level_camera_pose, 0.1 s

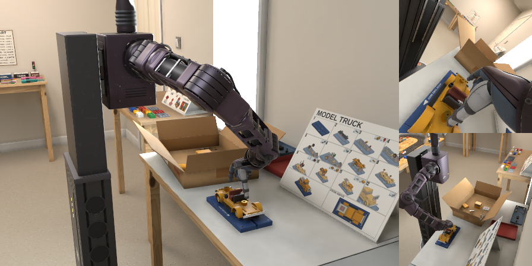R 111 489 1104, -6 99 13, -40 -14 90, 59, tips 13 -10 103, 13 88 104, 5 36 64, -8 34 55, -18 33 50. Base. Camera 575, 0 28 96, 100 1 0
R528622526494599513460486590059t500500500i500500500m500500500r500500500l500500500 B500500500

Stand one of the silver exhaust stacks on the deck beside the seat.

R528619529494599513457486589044t500511501i500485502m500501499
